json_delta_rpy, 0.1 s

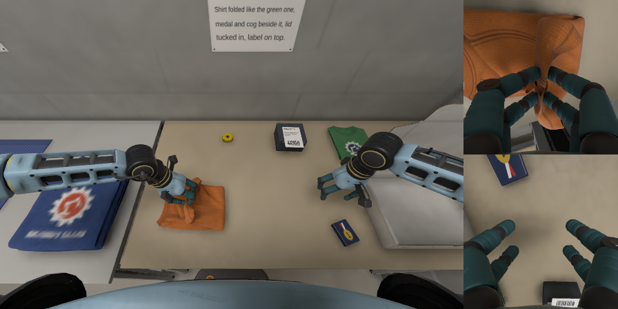R 366 -330 126, 0 0 -100, 0 100 0, 58, tips 19 -37 131, 19 37 131, -19 37 131, -19 -37 131. L 358 143 101, 0 -32 -95, 0 -95 32, 2, tips 18 11 129, 19 -7 127, -19 -9 128, -19 9 129. Base. Head 0 54. Camera 126 -1 670, 58 0 -81, 0 -100 0

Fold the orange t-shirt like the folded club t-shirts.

{"left": {"position": {"x": 0.1, "y": 6.2, "z": -5.2}, "rotation": {"roll": -0.8, "pitch": 0.1, "yaw": 0.0}, "grip": 0.00}}
